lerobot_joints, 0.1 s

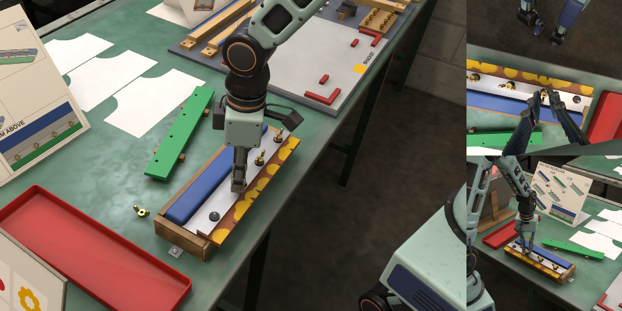R joints -25 26 0 120 0 34 159, 402 177 915, 0 0 -100, -72 70 0, 19. Torso joints 386. Base. Camera 11 571 1520, 51 -49 -70, -65 -75 5
{"j1.pos": -25.5, "j2.pos": 26.4, "j3.pos": -0.1, "j4.pos": 120.1, "j5.pos": 0.4, "j6.pos": 33.5, "j7.pos": 159.4, "grip.pos": 14, "t1.pos": 385.7, "forward.pos": 0.0, "left.pos": 0.0, "turn_left.pos": 0.0}

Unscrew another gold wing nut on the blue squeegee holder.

{"j1.pos": -25.8, "j2.pos": 26.3, "j3.pos": -0.4, "j4.pos": 120.2, "j5.pos": 0.6, "j6.pos": 33.6, "j7.pos": 160.4, "grip.pos": 0, "t1.pos": 385.7, "forward.pos": 0.0, "left.pos": 0.1, "turn_left.pos": 0.0}
